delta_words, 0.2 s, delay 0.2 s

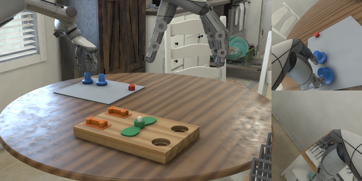R 87 140 659, -1 100 0, 99 1 -15, 104, tips 9 -10 133, 25 112 135, 7 113 135, -11 113 131. L -218 398 1603, -1 100 0, -96 -1 30, 23, tips 14 -23 134, 16 -78 136, 7 -47 80, -11 -43 71. Base. Camera 470, 0 30 95, 100 1 0

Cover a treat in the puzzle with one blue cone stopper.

R right 0t500500500 L down 20 tipaway 0 close 10t501495500i500509500m500500499r500500500 B500500500
